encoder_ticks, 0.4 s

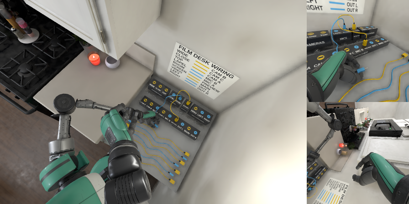R joints 151 -3 -50 45 102 -87 -53, 406 135 584, 70 25 -67, -32 95 1, 10, tips 15 29 125, 15 65 125, 6 44 74, -10 40 66, -21 39 60. L joints 119 62 -121 111 73 -20 79, 578 127 17, 3 -66 -75, -100 -5 0, 10, tips 15 -29 124, 15 -66 126, 6 -44 74, -10 -40 66, -21 -39 60. Torso joints 172. Base. Camera 355 17 1028, 29 22 -93, 77 -63 8
3764,2014,1480,2561,3211,1060,1450,10,15,29,125,15,65,125,6,44,74,-10,40,66,-21,39,60,3404,2754,670,3309,2874,1821,2945,10,15,-29,124,15,-66,126,6,-44,74,-10,-40,66,-21,-39,60,172,0,0,2048

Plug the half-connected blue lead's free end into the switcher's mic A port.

3760,2018,1480,2568,3211,1061,1452,10,15,29,125,14,64,125,6,44,73,-10,40,66,-21,39,60,3391,2754,674,3307,2860,1823,2953,10,15,-29,124,15,-65,125,6,-44,74,-10,-40,66,-21,-39,59,172,0,0,2048
